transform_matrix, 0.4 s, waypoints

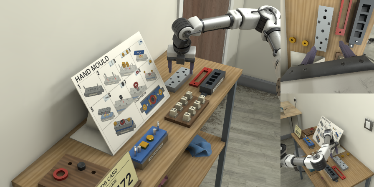R 706 -34 95, 14 -26 -96, -89 -46 0, 76. Camera 8 1189 894, 50 -67 -55, -81 -59 -1
matrix: 0.435 -0.890 0.136 0.706 -0.851 -0.456 -0.259 -0.034 0.292 -0.003 -0.956 0.095; gripper: 0.076

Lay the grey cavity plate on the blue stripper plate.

matrix: 0.080 -0.997 0.022 0.743 -0.958 -0.083 -0.275 -0.083 0.276 0.000 -0.961 0.052
